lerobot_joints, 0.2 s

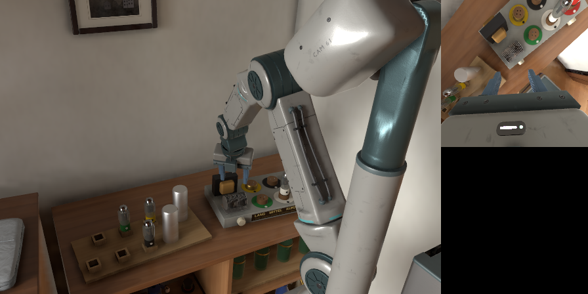R joints -14 27 -23 113 -2 29 40, 566 -82 207, 22 -21 -95, -69 -73 0, 59. Torso joints 495. Base. Camera -322 501 921, 74 -44 -50, -50 -87 3
{"j1.pos": -14.1, "j2.pos": 26.7, "j3.pos": -22.8, "j4.pos": 112.6, "j5.pos": -1.9, "j6.pos": 28.8, "j7.pos": 39.5, "grip.pos": 54, "t1.pos": 494.9, "forward.pos": 0.0, "left.pos": 0.0, "turn_left.pos": 0.0}

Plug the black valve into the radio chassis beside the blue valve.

{"j1.pos": -21.4, "j2.pos": 27.5, "j3.pos": -23.4, "j4.pos": 113.1, "j5.pos": -3.0, "j6.pos": 28.5, "j7.pos": 45.3, "grip.pos": 54, "t1.pos": 494.9, "forward.pos": -0.1, "left.pos": 0.0, "turn_left.pos": 0.0}
